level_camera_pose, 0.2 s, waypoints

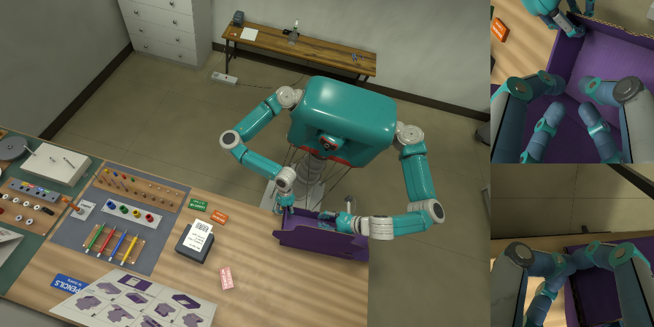R 267 1048 403, 18 95 -27, 52 -32 -79, 5, tips 0 -4 114, 8 0 117, 0 15 119, -14 0 120. L 370 897 306, -58 74 34, 60 11 79, 20, tips 0 16 123, 17 0 123, 0 -17 123, -17 0 123. Base. Camera 1077, 7 85 52, 100 -8 0
R567762351518595473552468421005t500500500i500500500m500500500r500500500 L593724327442574534560511579020t500500500i500500500m500500500r500500500 B500500500

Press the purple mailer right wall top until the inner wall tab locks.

R567762351519595473552467421000t500498502i490500494m500487493r516500490 L580728327453585523570520569020i501500500r499500500
